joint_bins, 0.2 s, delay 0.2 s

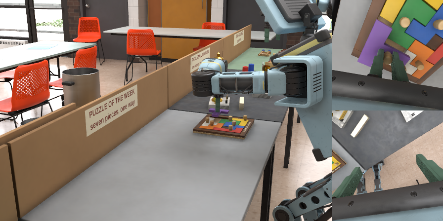R joints 7 138 38 89 133 -93 27, 489 -342 369, 0 0 -100, 0 -100 0, 110. L joints 115 29 -86 100 85 -92 -72, 509 108 76, -1 0 -100, -61 79 0, 16. Torso joints 338. Base. Camera -573 1619 661, 65 -69 -31, -73 -68 -1

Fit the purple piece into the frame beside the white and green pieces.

128 128 128 128 128 128 128 255 127 128 123 126 126 134 127 1 128 128 128 128
